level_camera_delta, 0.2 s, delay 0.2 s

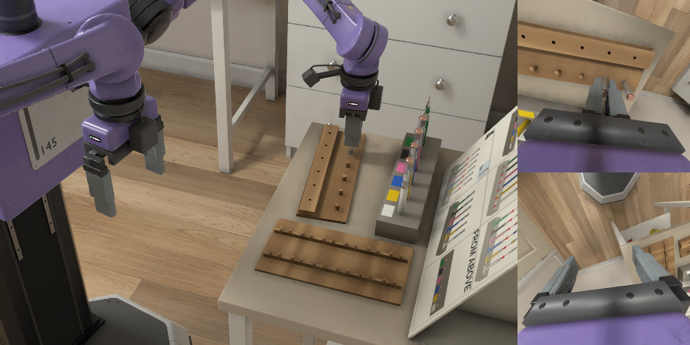R -178 620 744, 0 100 0, 52 0 85, 94. L 177 810 1111, 0 100 0, 25 0 97, 12. Base. Camera 856, 0 63 78, 100 1 0

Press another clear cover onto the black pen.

L504472498499500500488 B500500500
